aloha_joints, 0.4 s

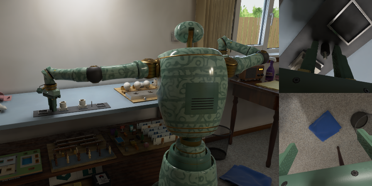R joints 126 73 -90 113 -126 133 -107, 455 -368 176, 0 0 -100, 99 17 0, 110. L joints 111 110 -99 52 124 -103 -72, 167 804 22, 1 0 -100, 72 70 0, 27. Torso joints 187. Base. Camera -1247 481 522, 95 -13 -28, -13 -99 1
[1.938, 1.920, -1.727, 0.903, 2.163, -1.803, -1.249, 0.24, 2.192, 1.272, -1.572, 1.971, -2.198, 2.322, -1.869, 1.00, 0.187, 0.000, 0.000, 0.000]

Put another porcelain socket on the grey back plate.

[1.891, 1.918, -1.490, 0.907, 2.172, -2.032, -1.133, 0.24, 2.191, 1.272, -1.573, 1.971, -2.198, 2.321, -1.868, 1.00, 0.187, 0.000, 0.000, 0.000]
